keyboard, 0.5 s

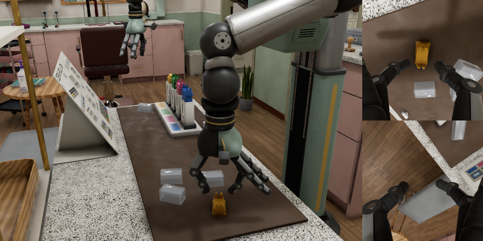R -190 250 1434, 0 100 0, -35 0 -94, 45, tips 0 -32 145, 23 99 132, 0 30 147, -23 103 129. L 72 404 623, 0 100 0, -100 0 8, 38, tips 0 29 145, 23 -100 132, 0 -27 146, -23 -102 130. Base. Camera 1231, -1 37 93, 100 3 0

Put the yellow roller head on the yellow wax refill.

L> d1 f30 w3 e1
